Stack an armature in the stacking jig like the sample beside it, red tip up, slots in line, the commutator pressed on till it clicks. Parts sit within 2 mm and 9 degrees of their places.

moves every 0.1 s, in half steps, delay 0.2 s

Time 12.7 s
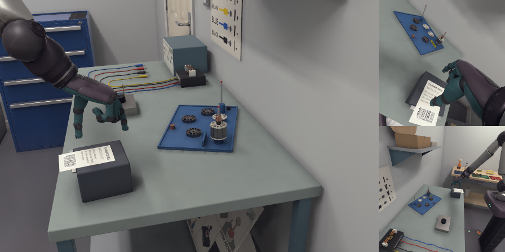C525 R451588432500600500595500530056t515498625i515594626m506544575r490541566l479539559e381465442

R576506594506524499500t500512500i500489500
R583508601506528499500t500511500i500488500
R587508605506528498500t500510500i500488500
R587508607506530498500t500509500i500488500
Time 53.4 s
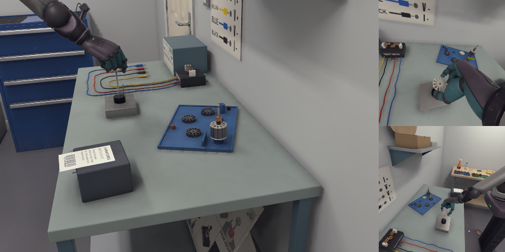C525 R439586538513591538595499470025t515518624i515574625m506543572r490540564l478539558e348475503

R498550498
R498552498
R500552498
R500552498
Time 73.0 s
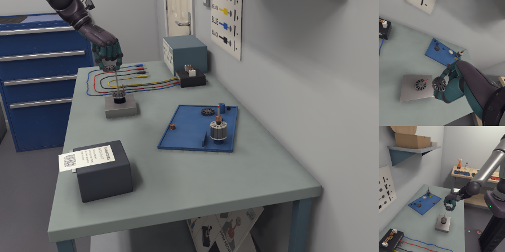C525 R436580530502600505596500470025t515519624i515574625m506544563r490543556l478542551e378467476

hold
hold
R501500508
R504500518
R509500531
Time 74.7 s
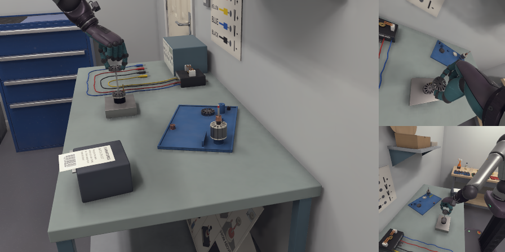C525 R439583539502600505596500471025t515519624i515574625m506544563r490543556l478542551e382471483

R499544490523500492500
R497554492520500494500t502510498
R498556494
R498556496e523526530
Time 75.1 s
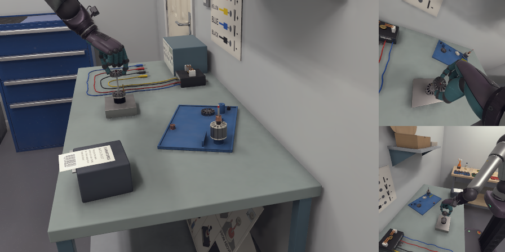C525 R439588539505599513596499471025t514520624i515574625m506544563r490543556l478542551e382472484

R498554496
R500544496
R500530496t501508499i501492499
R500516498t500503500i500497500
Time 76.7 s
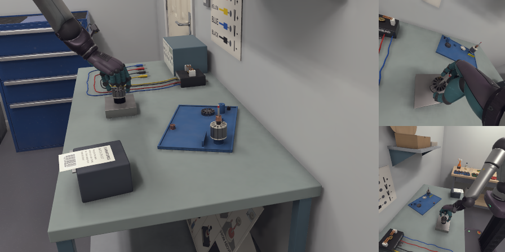C525 R439601538506598518596499471034t515513624i515580625m506543573r490541563l478540557e385477490

R536446447r500499501
R575460458498502502500r500499501
R608478471496508502500
R629492483492512503500
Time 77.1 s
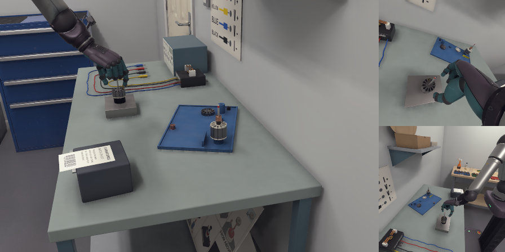C525 R439593531506598518596499471033t515513624i515580625m506543574r490541566l479539559e381471483

R640500488492514503500
R644502490492514503500e585554503
R645504488492514503500
R643502488492514503500
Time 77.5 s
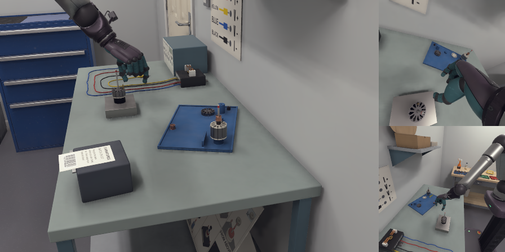C525 R458590527505599515594500466033t515513624i515580625m506543574r490540566l479539559e389475481

R644504490492516503500
R642506492492516503500
R640512492492514503500
R628526491492512503500
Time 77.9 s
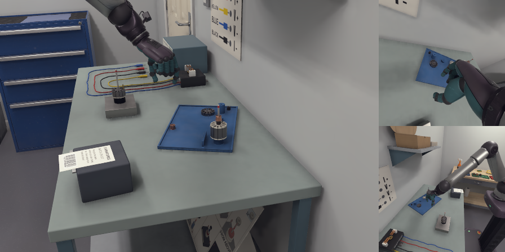C525 R482591525504599510591500459033t515513624i515580625m506543574r490540566l479539559e403485481

R608546491494510501500e569606514
R580564491
R552574494
R528570496
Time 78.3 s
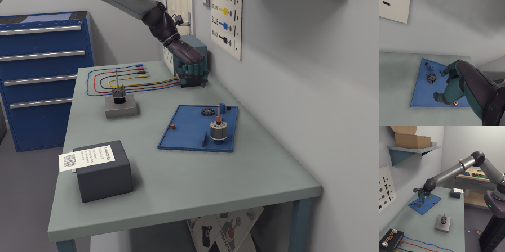C525 R503595525502600505588500452033t515513624i515580625m506543574r490540566l479539559e415500484

R512556497
R504538498
hold
hold
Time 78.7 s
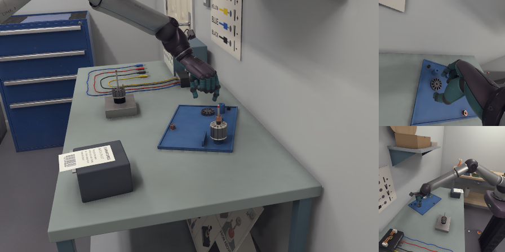C525 R510607524503600504587500451033t515513624i515580625m506543574r490540566l479539559e421512486

hold
hold
R501506490
R504514482
R506524477
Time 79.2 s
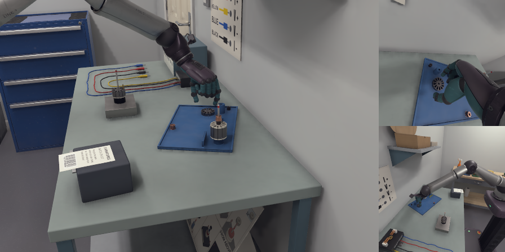C525 R511609524503600504587499451033t515513624i515580625m506543574r490540566l479539559e421513487

R506528481
R503528488
R501526492t500506500i500495500
R500518496t500511500
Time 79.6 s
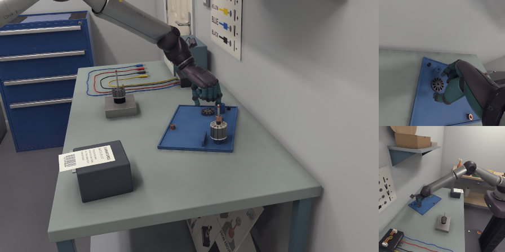C525 R512612521503600504587499451033t515513624i515580625m506543574r490540566l479539559e422515486

Rt500505500i500495500
R500504498t500499500i500495500
Rt501501500i501496500
Rt501507499i501493499m500500498r500500498l500501498
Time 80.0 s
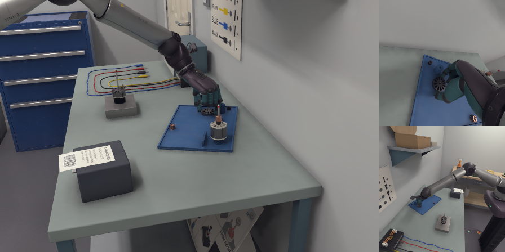C525 R512616521503600504587499451025t515519624i515576625m506543574r490540566l479539559e423517486

Rt501512498i501491498m500500497r500500497l501500497
Rm500500497l501501497
Rt501512498i501491498m500500497r500500497l501501497
R498492496m500500497r500500497
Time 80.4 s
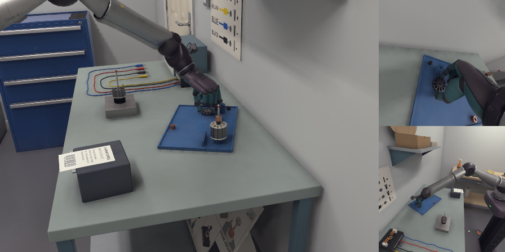C525 R512616521503600504587499451025t515519624i515573625m506543571r490540564l479539557e423517486

R498480496i501491499m500500497l500500498
R498458498m500500497r500500497l500500498
R496432498
R490408499m500500497r500501497l500501498
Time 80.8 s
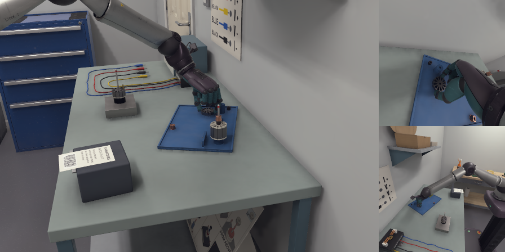C525 R512616521503600504587499451024t515519624i515574625m506543568r490540561l479540555e423517486

R478390500500496500500e476430474
R460384501500494502500
R436388505500490502500i501489498m500501498r500501499l500501499
R412402507500490500500
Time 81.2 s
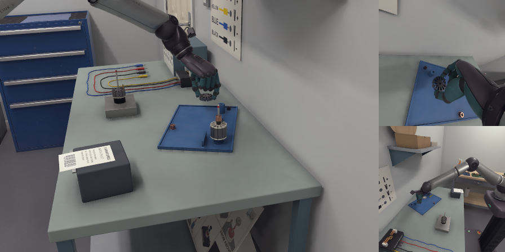C525 R510601521503600504588499452024t515520624i515574626m506543565r490541558l478541552e420508484

R389422511500488500500
R373446513500488500500m500501499r500501499l500500499
R364466511500488502500
R359480514500488502500e427430490
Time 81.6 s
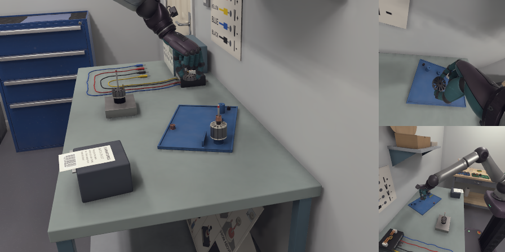C525 R496586523503600505590499457024t515520624i515574625m506544563r490542557l478542551e411492480

R359486514500490502500e429438490
R357488514500488500500e431444490
R357490514500488500500
R359490514500488500500
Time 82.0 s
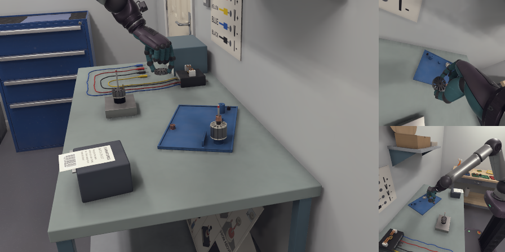C525 R474582526503600505593499463025t515520624i515574625m506545562r490542556l478542551e398479479

R363490514500490502500
R376492510500492502500
R392492509
R416494505
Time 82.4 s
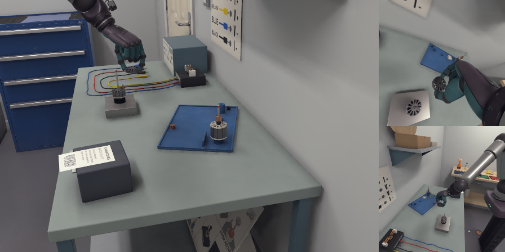C525 R454581528503600505595499468025t515520624i515574625m506545562r490542556l478542551e386471477

R438494505
R460496501
R478498500
hold
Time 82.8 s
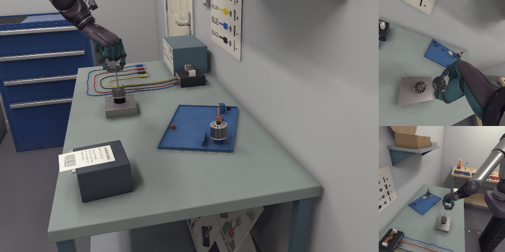C525 R438580530502600505595499470025t515520624i515574625m506545562r490542556l478542551e379468476

hold
hold
R501498506
R505498518
R509500531
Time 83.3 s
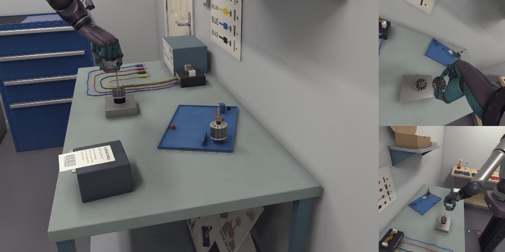C525 R436580530502600505595500470025t515520624i515574625m506545562r490542556l478542551e378467476

R511502539
R511502537
R508502529500498500500
R504502518
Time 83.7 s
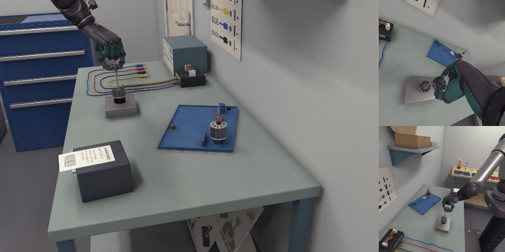C525 R438580535502600505595500470025t515520624i515574625m506545562r490542556l478542551e380469479

R501504508
R500506500
R500508498
R500508496
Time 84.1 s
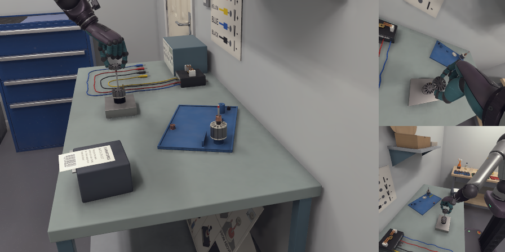C525 R439581539502600505596500471025t515520624i515574625m506545562r490542556l478542551e381471481

R498512496
R498516496504500498500
R498524496508500497500
R499532494514500495500e508506505
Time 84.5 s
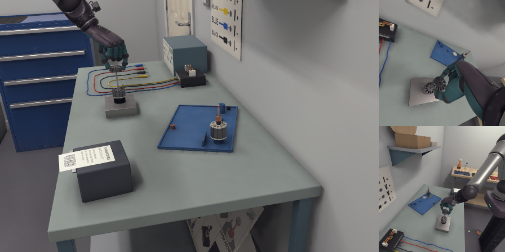C525 R439583538502600505596500471025t515520624i515574625m506545562r490542556l478542551e382471482

R499538494516500495500
R498542494514500497500
R498544496
R498546496
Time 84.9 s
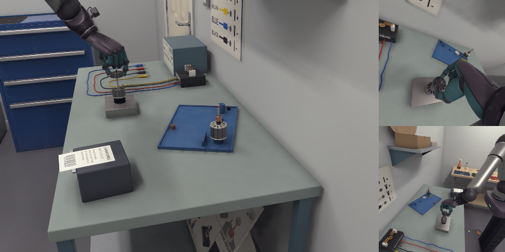C525 R439588538504599512596499471025t515520624i515574625m506545562r490542556l478542551e383472483

R500544498
R498536498
R498526498t501507499i501492499
R498516496t500503500i500497500
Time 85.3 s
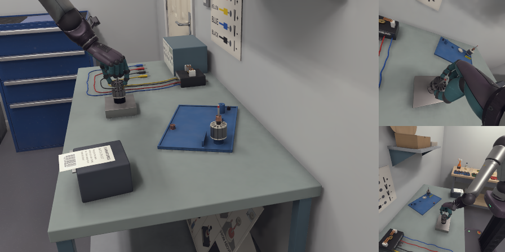C525 R439596538504599514596500471025t515520624i515574625m506545562r490542556l478542551e385475487

Rt500499500i500501500
R500502498t500497500i500503500
R500500498t500495500i500505500
Rt500495500i500505500m500499505r500500503l501499504
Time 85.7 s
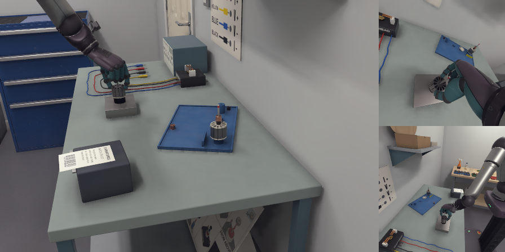C525 R439599538504599514596500471027t515518624i515576626m506545562r490542556l478542551e386477489

Ri500503500m500498507r500499504l500499503
Rm500499508r500500505l501498505
Rm500500506r500499504l500499503
R495494492m500500505r500500503l500500503
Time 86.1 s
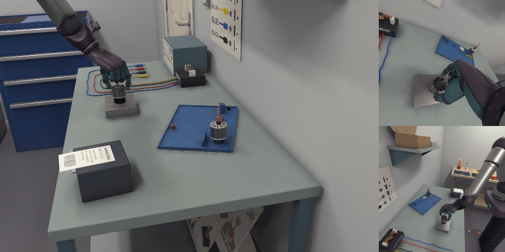C525 R439599538504599514596500471033t514514624i515580626m506543568r490542559l478541554e386477489

R493484483l500500503
R493470464r500500502l500500502
R493454446
R512452433500502500500t500501500i500499500r500500502l501500501
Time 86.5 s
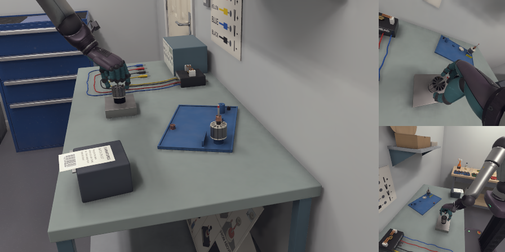C525 R439599538504599514596500471034t514513624i515580626m506543574r490542563l478540557e386476489

R544458426500506500500r500499501
R578474427502514498500r500499501
R605488433502528498500r500499501
R619496438504540496500l500499501
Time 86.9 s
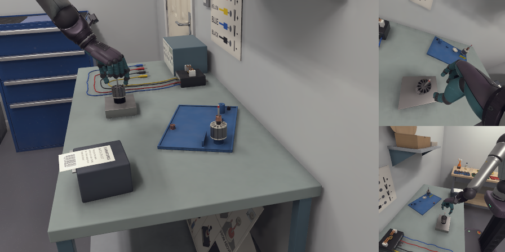C525 R442591527505599514595500470033t515514624i515580626m506543574r490541565l479540559e382471481

R623502439504546496500e560532499
R625502439504548496500
R625502439504548496500
R625502439504550496500
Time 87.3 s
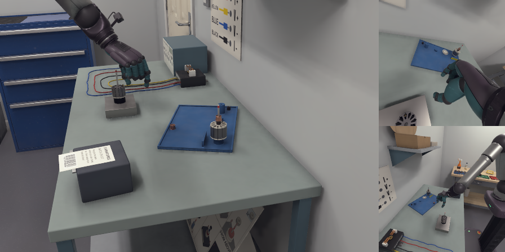C525 R461591517510599514587499450033t515514624i515580626m506543574r490540566l479539560e388473479

R626502441504550496500
R624502441504550496500
R626502441504550496500
R626504441504548496500
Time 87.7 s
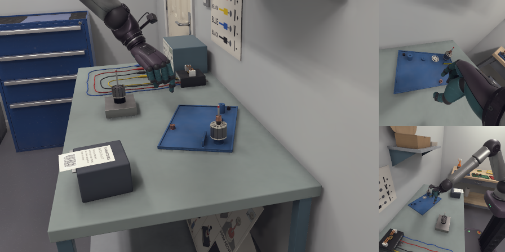C525 R479591509514598513572499431033t515514624i515580626m506543574r490540566l479539560e399480480

R626508441504548496500e578586497
R618520444504544496500e578596495
R604538449504536496500
R581558461502524496500
